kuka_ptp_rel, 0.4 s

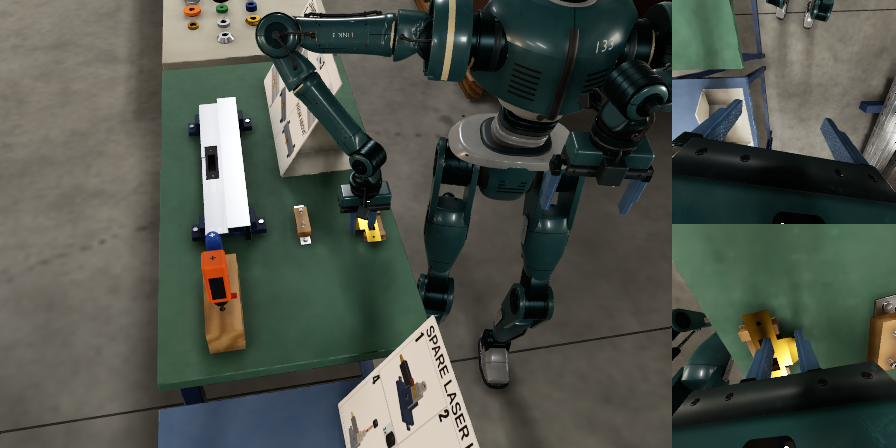R joints 29 92 -86 135 -138 53 49, 182 -352 18, 0 -2 -100, 21 -98 2, 30. L joints 114 11 -91 81 113 -97 72, 442 -9 394, 0 0 -100, 0 100 0, 110. Torso joints 476. Base. Camera 1143 -354 1070, -68 -4 -74, -8 100 2

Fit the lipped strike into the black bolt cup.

R: PTP_REL {A1 0.35, A2 1.00, A3 0.48, A4 0.82, A5 1.01, A6 0.24, A7 -0.65}
R: GRIP(0.2)
L: PTP_REL {A1 0.01, A2 0.05, A3 0.01, A4 0.07, A5 0.01, A6 0.01, A7 0.03}
